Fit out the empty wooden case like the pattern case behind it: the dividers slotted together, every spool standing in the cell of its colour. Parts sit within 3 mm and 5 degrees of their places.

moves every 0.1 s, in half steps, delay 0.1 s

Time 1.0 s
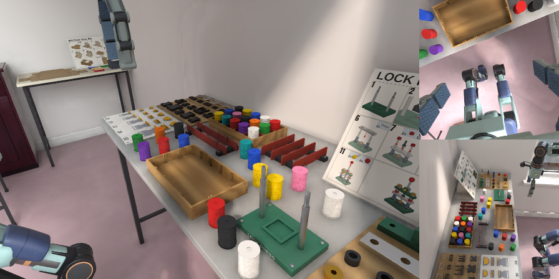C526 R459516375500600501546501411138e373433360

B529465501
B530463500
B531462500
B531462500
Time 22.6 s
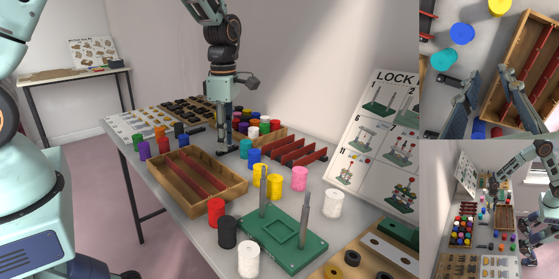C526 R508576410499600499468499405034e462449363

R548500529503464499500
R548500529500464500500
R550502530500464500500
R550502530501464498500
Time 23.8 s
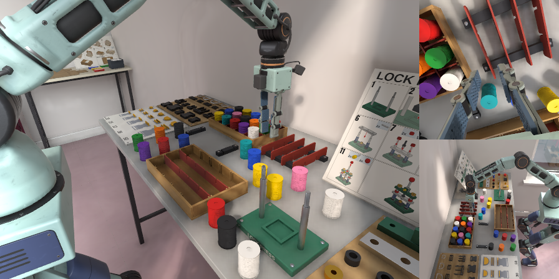C526 R542577430499600499548500412034e485476373

R528516519501490498500
R514510507
R505502503
hold
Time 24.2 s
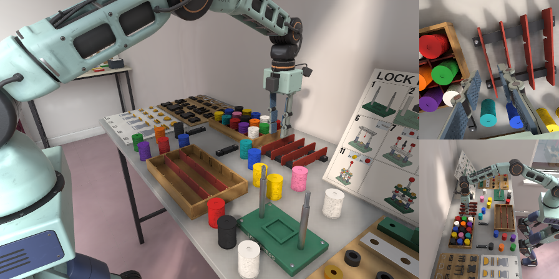C526 R549580435499600499557500418034e489487377

hold
R502512501
R504524502501502498484
R504538502
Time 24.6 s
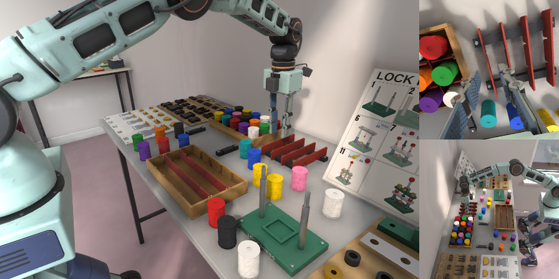C526 R549580435500600499557500417034e489487377

R500542500
R500536500
R500522500
R500510500
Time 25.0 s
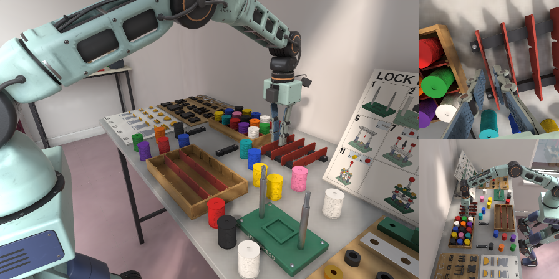C526 R550588435500600500556500417018e490490378

hold
hold
R500498500502502501482
R500500500
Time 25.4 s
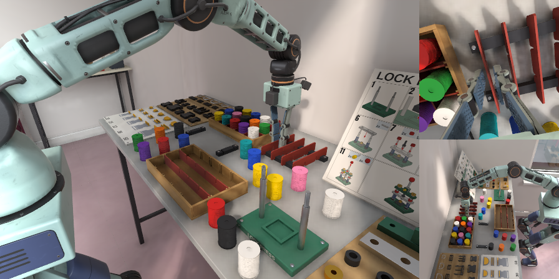C526 R550590435500600500556500417018e490491378

R500500500500500500500
hold
hold
hold
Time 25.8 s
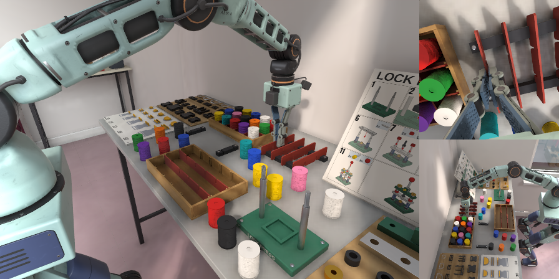C526 R550590435500600500555500417002e490491378

R500488500
R498472499
R490452493
R480442483
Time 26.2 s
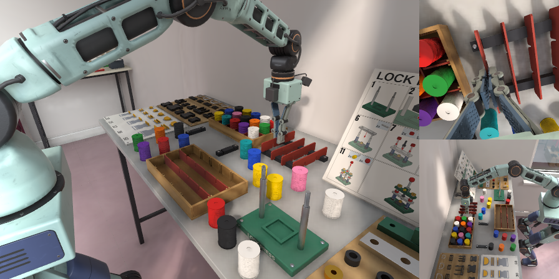C526 R549586435500600500555500417002e490489377

R456444467
R432458448e468406448
R417476438
R413490438
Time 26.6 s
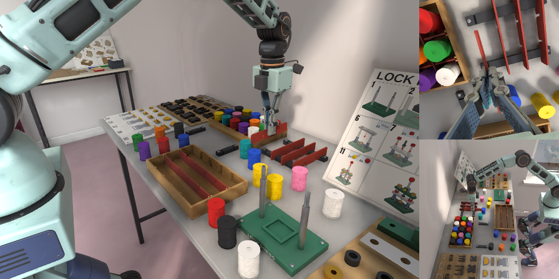C526 R538575426501600501555500417002e484472370

R409498445
R405500449
R400500458
R397500468
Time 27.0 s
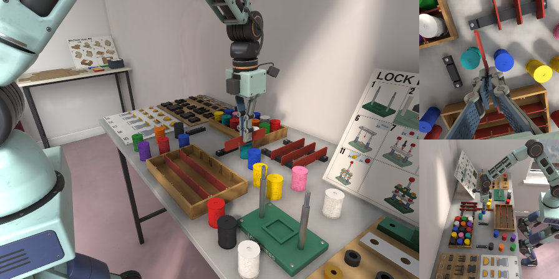C526 R519575415501600500555500417002e473456360

R394498480500500504500
R394498489
R394500497
R394504505
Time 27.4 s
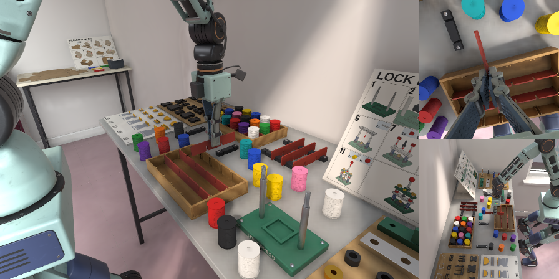C526 R496575410500600501555501417002e461446357

R400512507
R411520507
R439524505
R468526502
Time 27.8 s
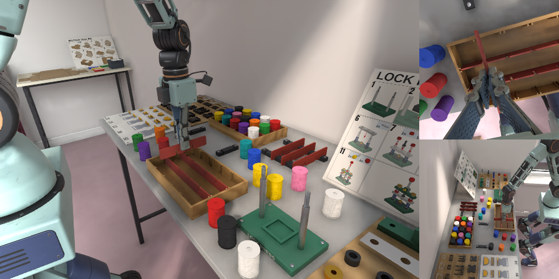C526 R475578412500600500555500417002e451442358

R488518501
hold
hold
hold
hold
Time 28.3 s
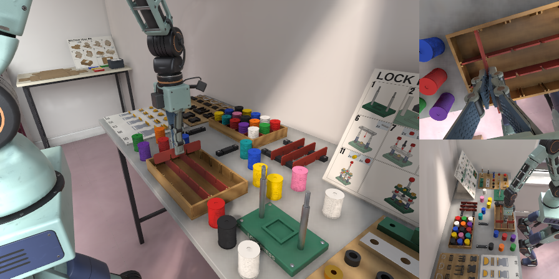C526 R473581412499600500555501417002e452443360

R501502498
R501504498
R501508498
R501510498
R500512500
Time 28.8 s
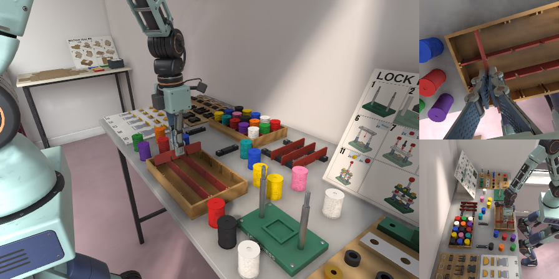C526 R473582411499600500555501417002e452444361

R500512500
R500512500
R500510500
R500510500
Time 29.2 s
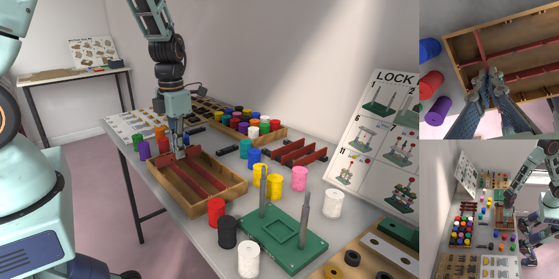C526 R473584411499600500555501417002e453445362

R500510500
R500512500
R500512500
R500510500
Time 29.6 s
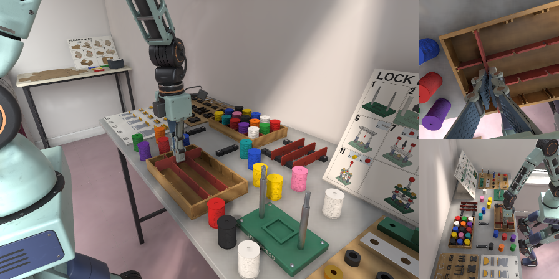C526 R473587412499600500555501417002e454446364

R500510500
R500512500
R500512500
hold
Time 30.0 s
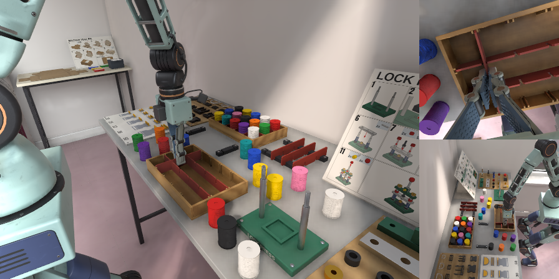C526 R473589412499600500555501417002e456447365

hold
hold
R500500500500500500510
hold
hold
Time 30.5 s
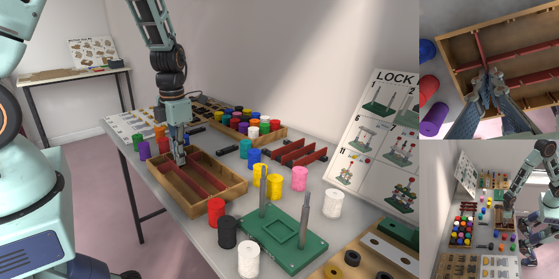C526 R473590411499600500555501417004e456447366

hold
R500498500
R500484500
R502466501500500500518
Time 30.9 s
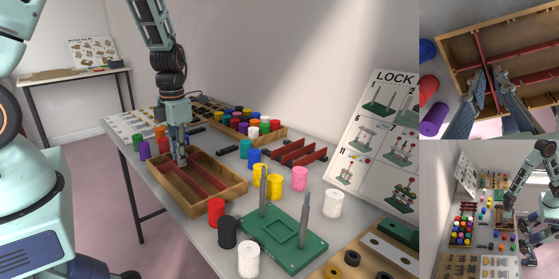C526 R473590411500600500555501417016e456447366

R519452503
R539446507
R568456512e518500478
R588472516e538514492
